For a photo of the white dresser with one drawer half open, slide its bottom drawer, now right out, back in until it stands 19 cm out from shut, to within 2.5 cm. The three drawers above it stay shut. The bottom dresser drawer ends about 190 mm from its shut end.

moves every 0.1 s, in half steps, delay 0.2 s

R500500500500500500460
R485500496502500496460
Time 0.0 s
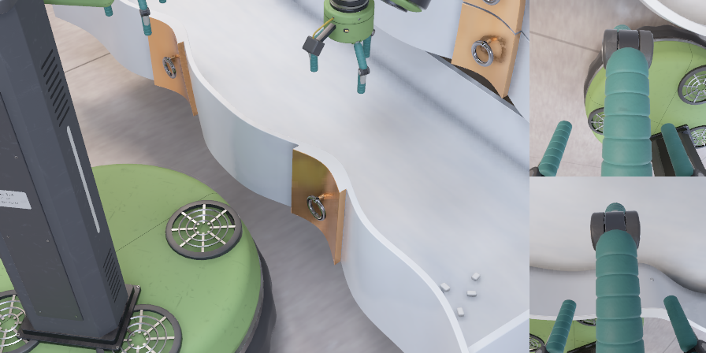C545 R525720527500600500599500483102e536632466 L433703552500600500599500483102e364650544

R464500488505500491460
R433502477510500485460
R404504467514500480460
R383506463518500478460
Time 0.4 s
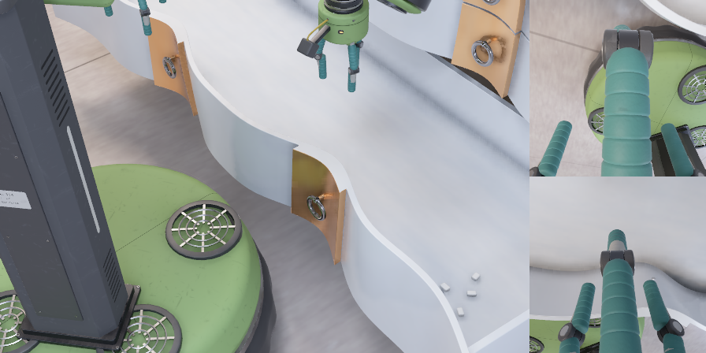C545 R520720526504600502599496483047e536632464 L433703552500600500599500483102e364650544

R373506460520500478475
R369510461519500476500
R369514461519500476500
R369520465519500476500
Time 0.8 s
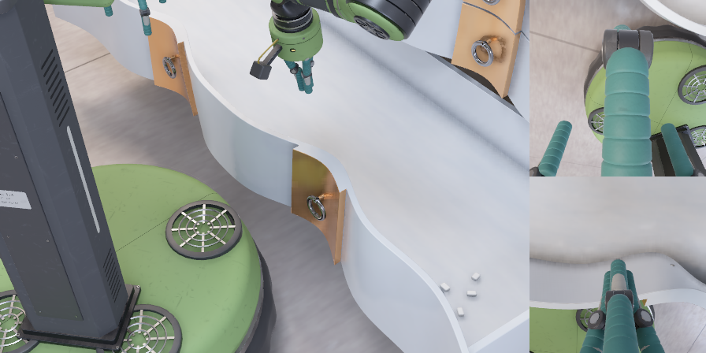C545 R501721520516598511598486483002e529641459 L433703552500600500599500483102e364650544

R371526466519500476500
R376540470519500476500
R382556473519500476500
R405570483519500476500
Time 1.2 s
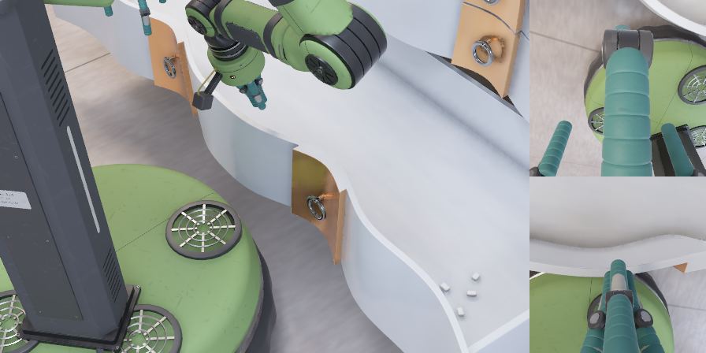C545 R481726514529593520595475481002e512655454 L433703552500600500599500483102e364650544

R435582493519500476500e404546507
R466580504518500478500
R491568511514498482500
R501546510511498487500
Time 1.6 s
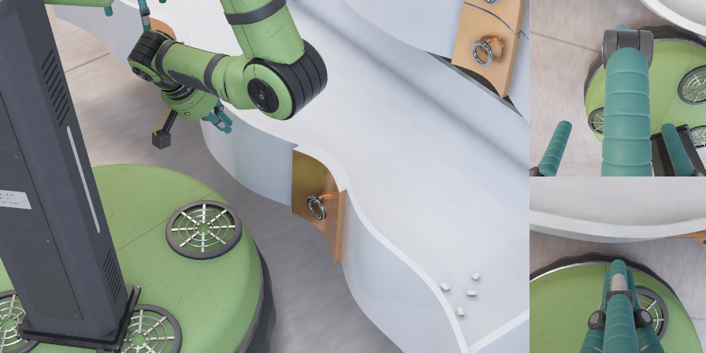C545 R469738512542586529590464477002e495664454 L433703552500600500599500483102e364650544

R505526506
hold
hold
hold
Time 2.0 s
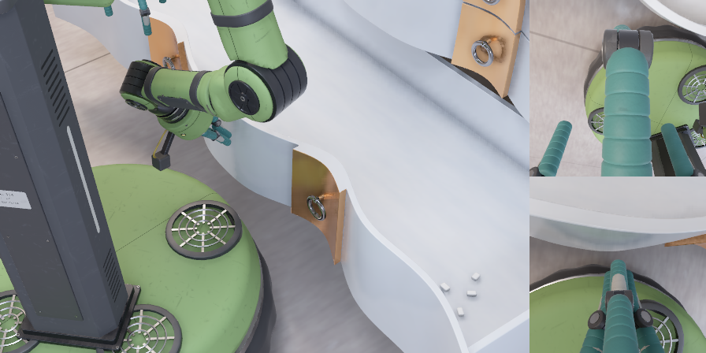C545 R469744514547582533588459476002e491665456 L433703552500600500599500483102e364650544

hold
R509500505
R515500510
R524500517
R529500523
R538500530
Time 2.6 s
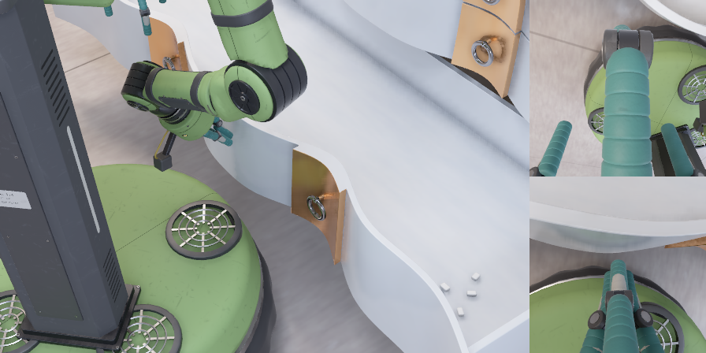C545 R470744515547582534588459476002e493665456 L433703552500600500599500483102e364650544

R550500536
R570500550
R588500562500502498500
R592500568
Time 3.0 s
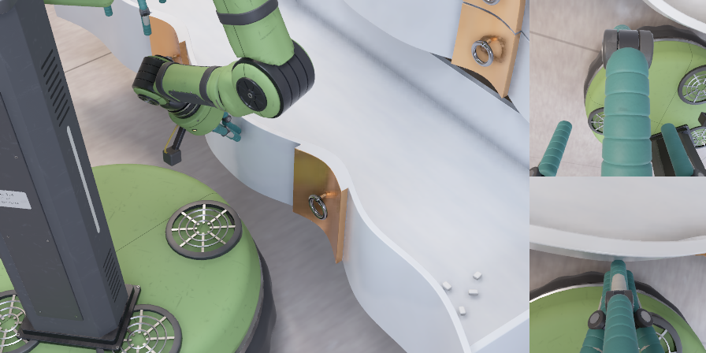C545 R475744518546582533589460477002e496664458 L433703552500600500599500483102e364650544

R594498568
R594498568e547484541
R594498568
R590498566
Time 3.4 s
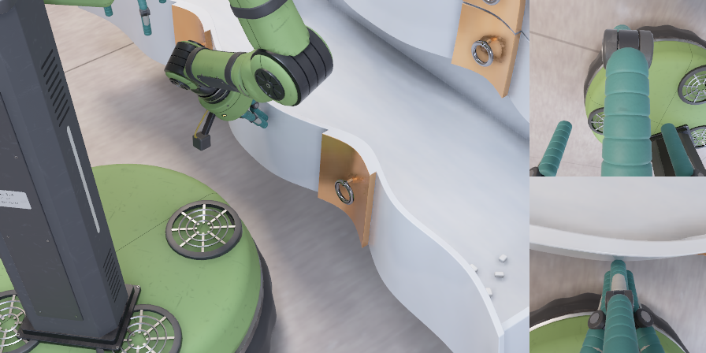C545 R489744528546583532588460476002e503663464 L433703552500600500599500483102e364650544

R583498561
R570498552
R557498542
R542498531
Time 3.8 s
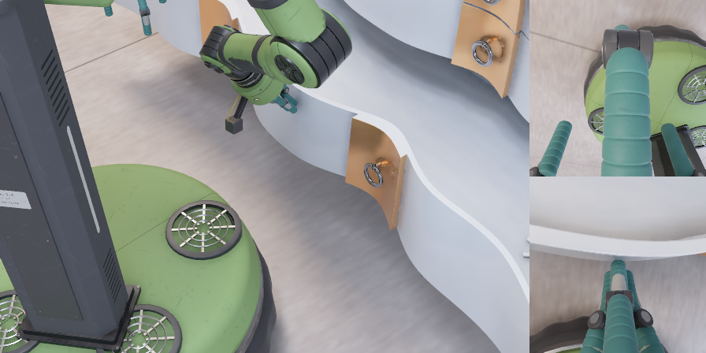C545 R502744537547582532588460476002e509660469 L433703552500600500599500483102e364650544

R529498521
R517498512
hold
hold
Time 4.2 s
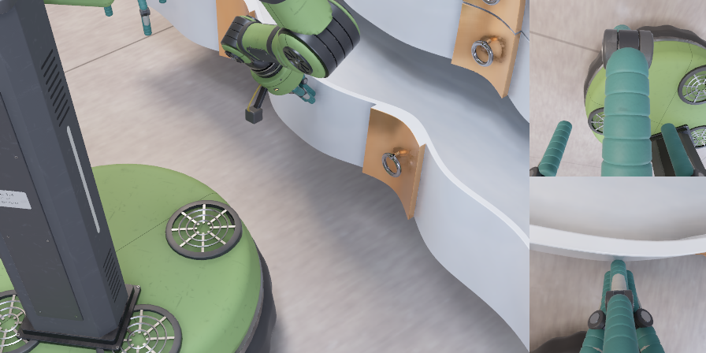C545 R509744542547582532588459476002e510660471 L433703552500600500599500483102e364650544

hold
R487498491
R471496479502500500540
R448488464500500500540
R432478449500500500540
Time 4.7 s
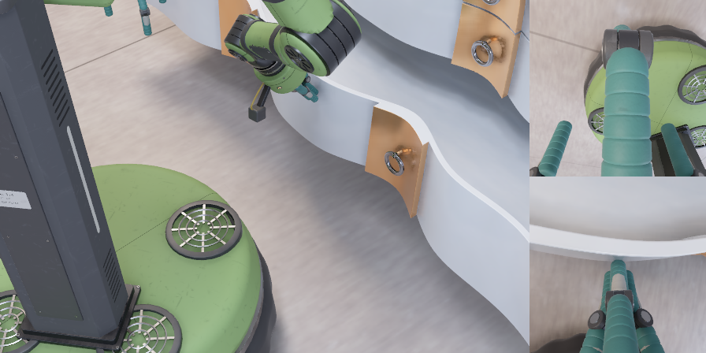C545 R509743542547582533588459476002e510660471 L433703552500600500599500483102e364650544

R425462446500500500540
R429452446500500500540
R441450456500500500540e497498472
R456456467500500500522
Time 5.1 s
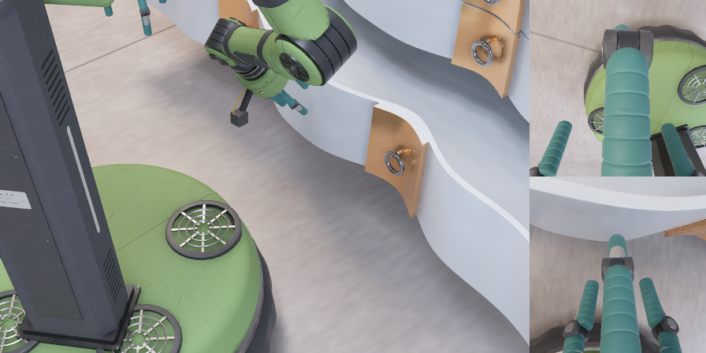C545 R499739535547582533588460476068e508660465 L433703552500600500599500483102e364650544

R474470481
R486484487
hold
hold
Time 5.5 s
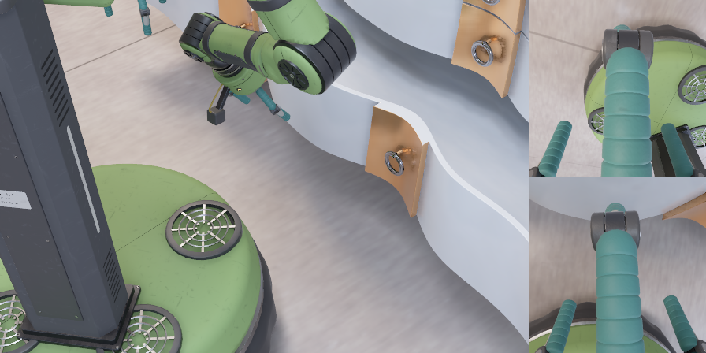C545 R492733530546582533588460476102e508660462 L433703552500600500599500483102e364650544

hold
hold
hold
hold
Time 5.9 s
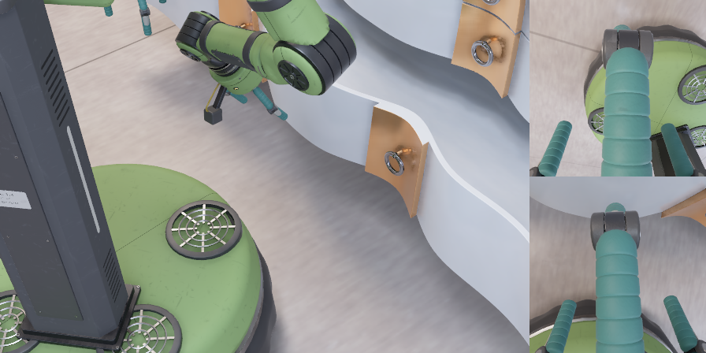C545 R491732529546582533588460476102e508660462 L433703552500600500599500483102e364650544

hold
hold
hold
hold
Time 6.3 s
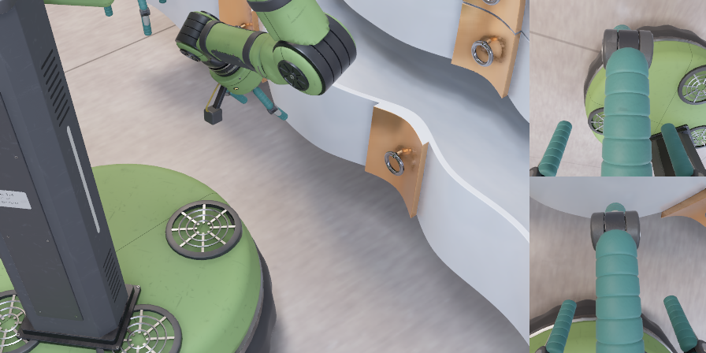C545 R491732529547582533588460476102e508660462 L433703552500600500599500483102e364650544

hold
hold
hold
hold
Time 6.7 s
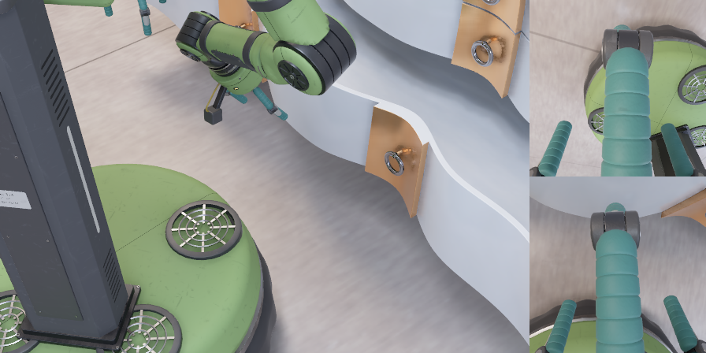C545 R491732529547582533588460476102e508660462 L433703552500600500599500483102e364650544

done
